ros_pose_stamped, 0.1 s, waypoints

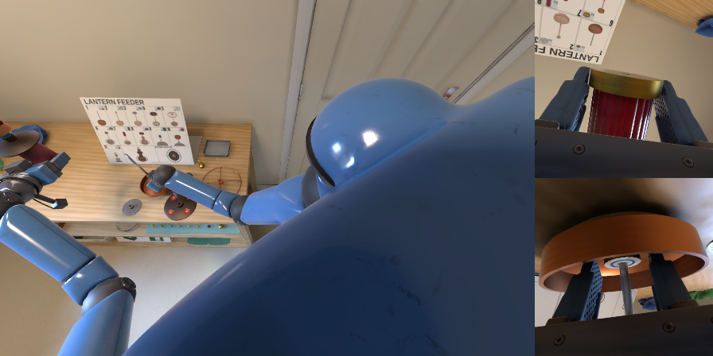R 712 7 874, 65 23 -73, -33 94 0, 48. L 800 174 1128, 85 -36 -38, 38 92 0, 65. Base. Camera 77 -49 1584, 34 -37 -86, -73 -68 0
right_pose: {position: {x: 0.7125, y: 0.0068, z: 0.8744}, orientation: {x: -0.156, y: 0.917, z: 0.062, w: 0.362}}
right_gripper: {position: 0.0482}
left_pose: {position: {x: 0.8002, y: 0.1739, z: 1.1278}, orientation: {x: 0.161, y: 0.814, z: -0.110, w: 0.547}}
left_gripper: {position: 0.0649}
base: {forward: 0.0000, left: 0.0000, turn_left: 0.000}

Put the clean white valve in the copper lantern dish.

right_pose: {position: {x: 0.7006, y: 0.0037, z: 0.8884}, orientation: {x: -0.153, y: 0.918, z: 0.059, w: 0.362}}
left_pose: {position: {x: 0.7995, y: 0.1731, z: 1.1281}, orientation: {x: 0.161, y: 0.813, z: -0.110, w: 0.548}}
left_gripper: {position: 0.0540}
base: {forward: -0.0007, left: -0.0001, turn_left: 0.000}
